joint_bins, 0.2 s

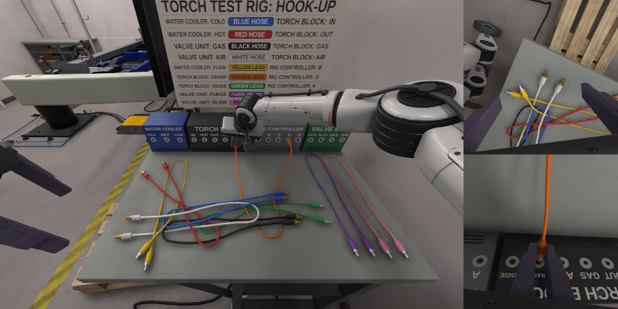R joints 98 7 -116 60 85 -49 64, 703 -35 79, 53 10 -84, 2 99 13, 13. L joints 88 87 -67 126 106 -96 -15, 340 331 187, 11 -17 -98, 84 54 0, 128. Torso joints 374. Base. Head -2 41. Camera 155 -2 492, 76 -2 -65, -3 -100 0

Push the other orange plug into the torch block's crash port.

128 128 128 128 128 128 128 1 128 128 128 128 128 128 128 255 128 128 128 128 128 128
